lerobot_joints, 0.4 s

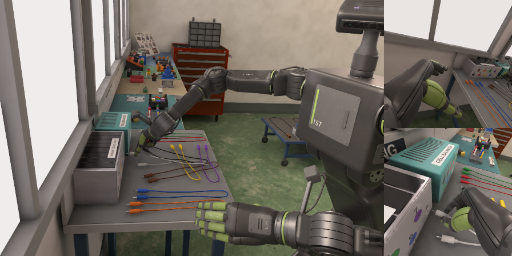R joints 84 50 -109 77 -133 81 -24, 574 -477 44, 43 -13 -89, -28 -96 0, 1, tips 17 35 124, 16 58 126, 6 45 63, -10 42 56, -22 42 51. L joints 31 49 -25 99 101 -44 14, 527 161 190, -2 -85 -53, -96 17 -23, 96, tips 15 12 123, 21 -106 124, 4 -106 125, -13 -107 122, -28 -104 102. Torso joints 456. Base. Camera 833 653 602, -37 -86 -36, -92 38 6
{"right_j1.pos": 83.7, "right_j2.pos": 50.1, "right_j3.pos": -109.4, "right_j4.pos": 76.8, "right_j5.pos": -132.8, "right_j6.pos": 80.8, "right_j7.pos": -24.2, "right_grip.pos": 1, "right_thumb_x.pos": 16.8, "right_thumb_y.pos": 35.0, "right_thumb_z.pos": 124.5, "right_index_x.pos": 16.0, "right_index_y.pos": 57.8, "right_index_z.pos": 125.6, "right_middle_x.pos": 6.3, "right_middle_y.pos": 44.9, "right_middle_z.pos": 63.1, "right_ring_x.pos": -9.9, "right_ring_y.pos": 42.0, "right_ring_z.pos": 56.3, "right_little_x.pos": -21.8, "right_little_y.pos": 41.6, "right_little_z.pos": 51.2, "left_j1.pos": 30.8, "left_j2.pos": 49.2, "left_j3.pos": -25.3, "left_j4.pos": 99.1, "left_j5.pos": 100.6, "left_j6.pos": -43.6, "left_j7.pos": 14.2, "left_grip.pos": 100, "left_thumb_x.pos": 15.0, "left_thumb_y.pos": 12.0, "left_thumb_z.pos": 123.1, "left_index_x.pos": 21.1, "left_index_y.pos": -105.7, "left_index_z.pos": 124.2, "left_middle_x.pos": 4.0, "left_middle_y.pos": -106.2, "left_middle_z.pos": 125.3, "left_ring_x.pos": -12.6, "left_ring_y.pos": -106.9, "left_ring_z.pos": 121.5, "left_little_x.pos": -28.2, "left_little_y.pos": -104.4, "left_little_z.pos": 102.2, "t1.pos": 455.7, "forward.pos": 0.0, "left.pos": 0.0, "turn_left.pos": 0.0}

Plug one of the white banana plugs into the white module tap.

{"right_j1.pos": 83.6, "right_j2.pos": 50.0, "right_j3.pos": -109.4, "right_j4.pos": 76.7, "right_j5.pos": -133.0, "right_j6.pos": 80.7, "right_j7.pos": -24.0, "right_grip.pos": 0, "right_thumb_x.pos": 17.7, "right_thumb_y.pos": 43.6, "right_thumb_z.pos": 122.1, "right_index_x.pos": 17.3, "right_index_y.pos": 49.4, "right_index_z.pos": 122.7, "right_middle_x.pos": 6.3, "right_middle_y.pos": 44.9, "right_middle_z.pos": 62.9, "right_ring_x.pos": -9.7, "right_ring_y.pos": 42.7, "right_ring_z.pos": 55.8, "right_little_x.pos": -21.4, "right_little_y.pos": 41.5, "right_little_z.pos": 51.1, "left_j1.pos": 30.8, "left_j2.pos": 49.2, "left_j3.pos": -25.2, "left_j4.pos": 99.2, "left_j5.pos": 100.7, "left_j6.pos": -43.6, "left_j7.pos": 14.2, "left_grip.pos": 100, "left_thumb_x.pos": 15.0, "left_thumb_y.pos": 11.9, "left_thumb_z.pos": 123.1, "left_index_x.pos": 21.1, "left_index_y.pos": -105.6, "left_index_z.pos": 124.2, "left_middle_x.pos": 4.0, "left_middle_y.pos": -106.2, "left_middle_z.pos": 125.3, "left_ring_x.pos": -12.6, "left_ring_y.pos": -106.9, "left_ring_z.pos": 121.5, "left_little_x.pos": -28.2, "left_little_y.pos": -104.3, "left_little_z.pos": 102.2, "t1.pos": 455.7, "forward.pos": 0.0, "left.pos": -0.1, "turn_left.pos": 0.0}
